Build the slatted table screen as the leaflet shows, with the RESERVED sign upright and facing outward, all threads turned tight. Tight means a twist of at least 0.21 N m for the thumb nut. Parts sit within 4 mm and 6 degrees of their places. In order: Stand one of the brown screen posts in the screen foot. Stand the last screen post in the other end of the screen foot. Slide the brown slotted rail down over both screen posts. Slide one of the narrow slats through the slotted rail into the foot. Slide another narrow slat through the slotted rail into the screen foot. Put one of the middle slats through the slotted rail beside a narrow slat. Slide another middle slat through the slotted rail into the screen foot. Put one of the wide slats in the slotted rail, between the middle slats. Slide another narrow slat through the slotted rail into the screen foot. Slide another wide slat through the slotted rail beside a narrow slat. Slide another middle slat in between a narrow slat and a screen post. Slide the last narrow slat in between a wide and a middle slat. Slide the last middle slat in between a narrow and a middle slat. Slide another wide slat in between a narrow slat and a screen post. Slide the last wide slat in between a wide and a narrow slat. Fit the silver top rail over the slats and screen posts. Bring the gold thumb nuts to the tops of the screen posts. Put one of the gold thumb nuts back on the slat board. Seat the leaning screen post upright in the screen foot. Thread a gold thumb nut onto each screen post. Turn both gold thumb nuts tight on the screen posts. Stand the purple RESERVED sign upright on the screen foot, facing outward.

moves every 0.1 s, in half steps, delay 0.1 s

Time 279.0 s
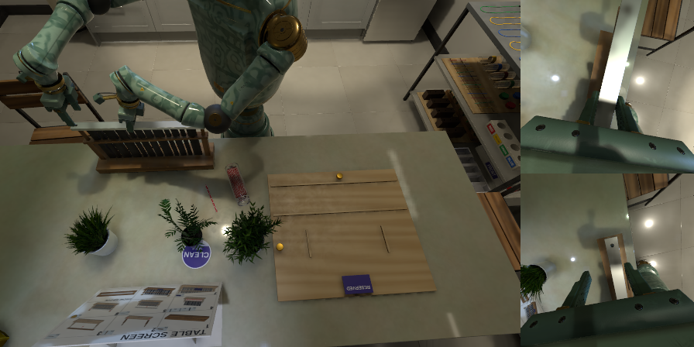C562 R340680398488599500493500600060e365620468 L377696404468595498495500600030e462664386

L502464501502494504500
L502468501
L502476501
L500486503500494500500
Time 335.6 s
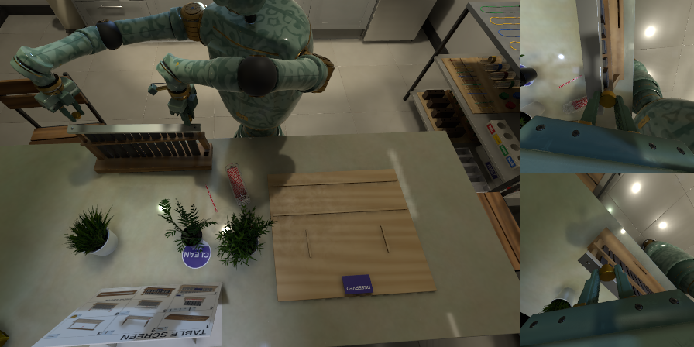C562 R335688405500600500538500592026e361652470 L433688404500600500515500599027e493609372

R499498504499402502500 L504498495499404502500e504474519
R500498506500402503500 L503498497500414500500e502490507
R500498506500402503500 L503500497500430500500e502498501
R499498504500406503500e500506503 L503502500500458500500
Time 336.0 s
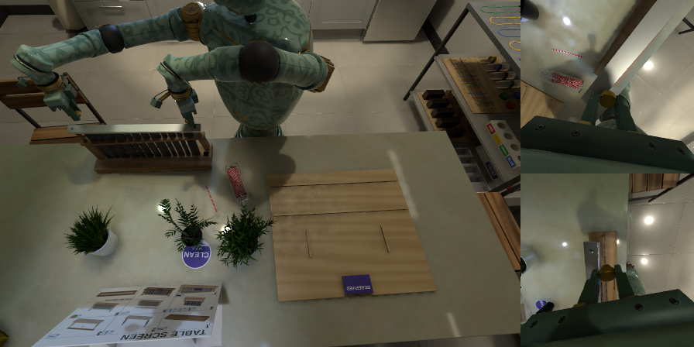C562 R335687406499600500467500594026e361655469 L434687404500600500450500587027e494603377

R499500504500414500500 L502504501500480500500
R499500504500438500500e499498504 L502504501
R502504501500462500500 L503504500
R500504500
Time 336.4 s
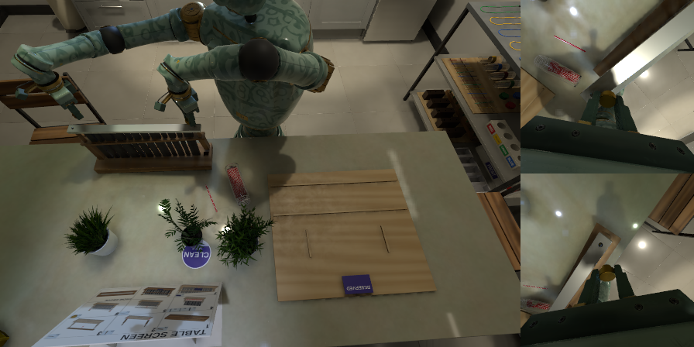C562 R334688407500600500423500563026e361656470 L434688404500600500438500578027e494603377

R502504501500496500500
R502502501 L502506501
hold
R500500500
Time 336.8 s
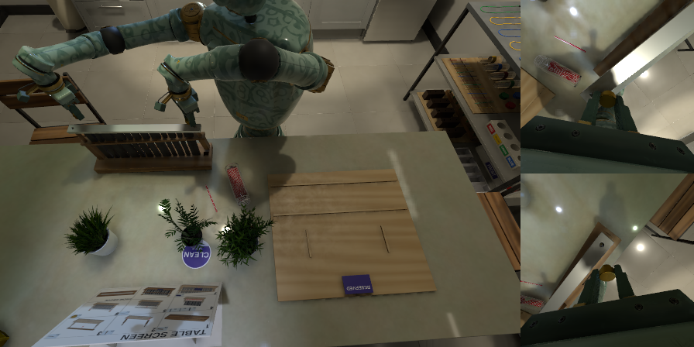C562 R334689407500600500420500560026e361657470 L434688404500600499438500579027e494603377

hold
R500500500500498500500
hold
hold
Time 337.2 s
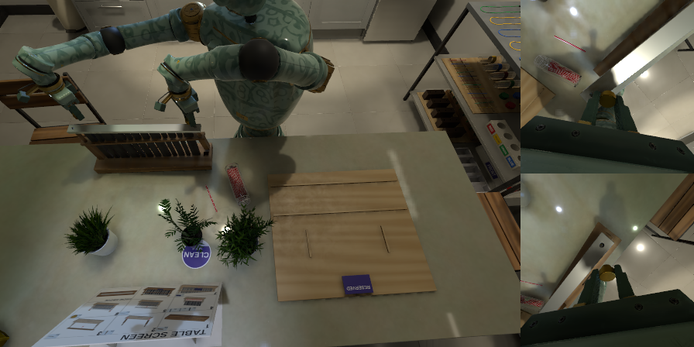C562 R334689407500600500419500559026e361657470 L434688404500600499438500578027e494603377

R498498496 L505506504
R496498492 L508506509
R492498485 L513508516
R487500478 L520512522
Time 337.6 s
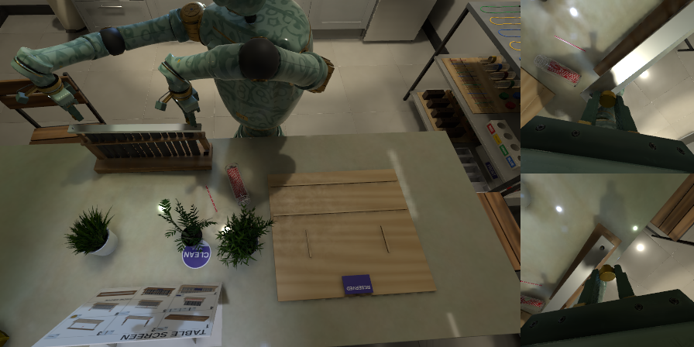C562 R334689405500600500419500559026e361657469 L434688404500600499438500579027e494602378

R484500473 L524514528
R482498472 L524518528
R482498475 L519516521503500500500
R487500481 L516514519
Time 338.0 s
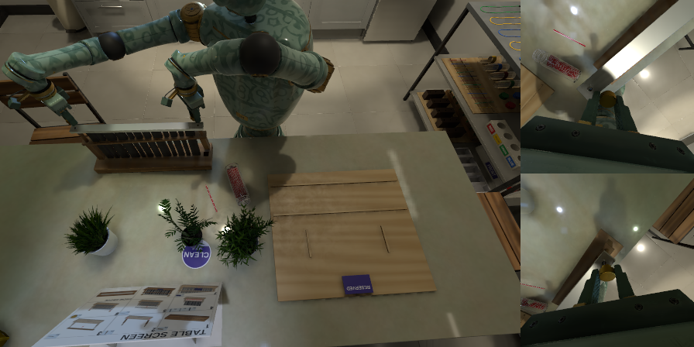C562 R330689400501600500419500559026e363656461 L438688409500600498438501579027e495600379

R493500489 L514520514
R500502494 L512526510
R501508498 L512532508
R501514498 L512538508
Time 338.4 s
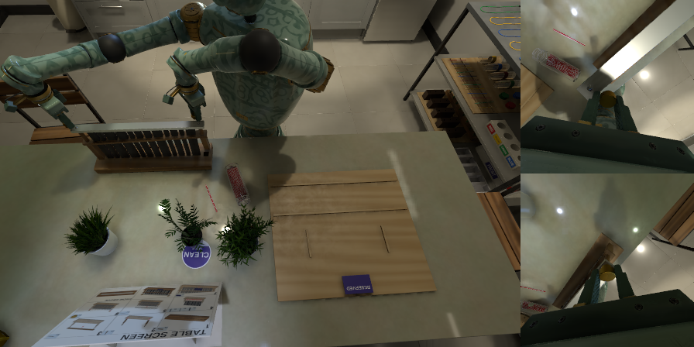C562 R328691398500600500419500559026e365656456 L438688410499600497438502579027e495599380

R500512500 L512542508
R500508500 L511542509
R501498498 L500500500500500500500
R501494498
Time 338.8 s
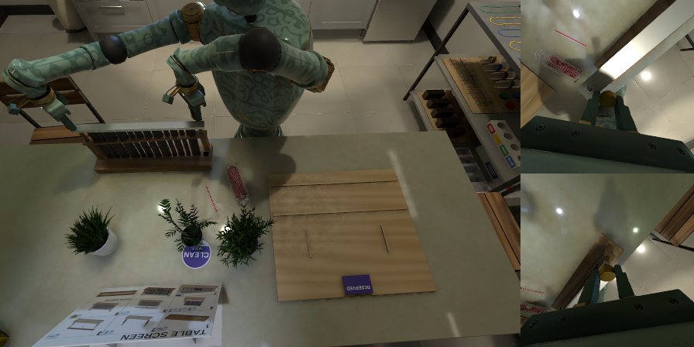C562 R328693398500600500419500559026e365657457 L438688410500600495438504579027e494599381

hold
hold
L502496501
hold
